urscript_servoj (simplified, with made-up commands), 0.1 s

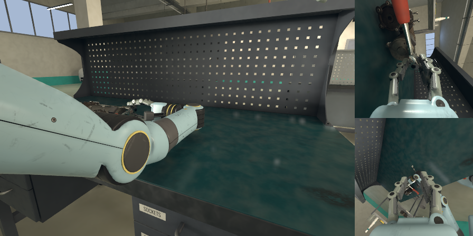R joints 109 -11 30 23 -107 -108, 701 -24 370, 28 40 -87, -69 -55 -47, 34. L joints 59 -1 39 -91 -91 -10, 661 456 71, 0 100 0, 18 0 98, 25. Torso joints 274. Head 26 16. Camera 167 41 214, 87 42 -27, 44 -90 0
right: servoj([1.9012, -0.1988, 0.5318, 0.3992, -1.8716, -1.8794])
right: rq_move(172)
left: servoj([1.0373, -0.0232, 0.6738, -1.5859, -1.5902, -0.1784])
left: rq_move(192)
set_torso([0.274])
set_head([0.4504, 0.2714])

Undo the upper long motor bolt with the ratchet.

left: servoj([1.0301, -0.0232, 0.6909, -1.5810, -1.5910, -0.6420])
left: rq_move(212)
